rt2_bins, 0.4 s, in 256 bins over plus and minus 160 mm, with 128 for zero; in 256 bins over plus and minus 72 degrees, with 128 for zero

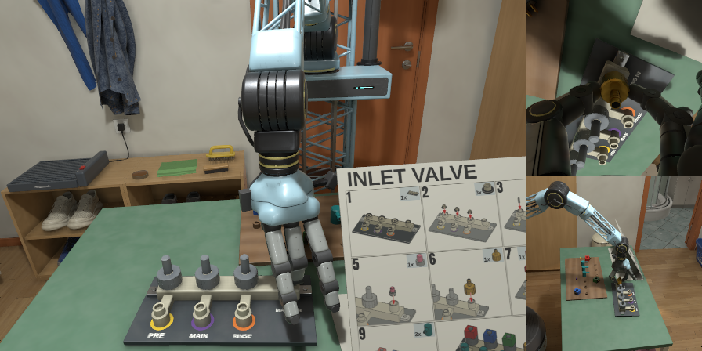R 861 -89 72, 3 2 -100, 92 40 4, 30, tips 0 -28 176, 30 108 169, 0 26 178, -30 104 173. Base. Camera 1335 -63 458, -90 -10 -42, -9 99 -6

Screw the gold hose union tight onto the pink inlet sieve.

0 128 128 128 128 129 103 231 128 128 128 128 121 132 128 128 128 128 128 128 128 128 128
